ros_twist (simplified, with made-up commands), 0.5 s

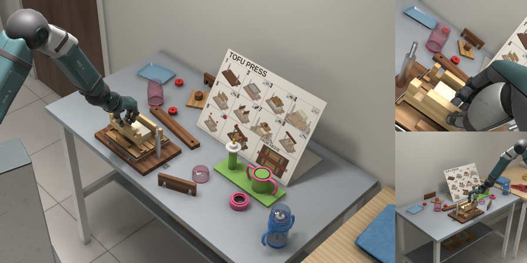R 307 -510 930, 14 2 -99, 23 -97 1, 7, tips 15 37 125, 22 58 125, 4 59 126. Base. Camera -1076 38 2137, 65 -39 -65, -51 -86 1

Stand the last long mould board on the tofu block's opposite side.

twist: {linear: {x: -0.001, y: -0.002, z: -0.013}, angular: {x: 0.00, y: 0.00, z: 0.00}}
gripper: {position: 0.000}
thumb: {thumb_x: 0.003, thumb_y: 0.000, thumb_z: -0.001}
index: {index_x: 0.000, index_y: 0.000, index_z: 0.000}
middle: {middle_x: 0.000, middle_y: 0.000, middle_z: 0.000}
cmd_vel: {linear: {x: 0.000, y: 0.000}, angular: {z: 0.000}}
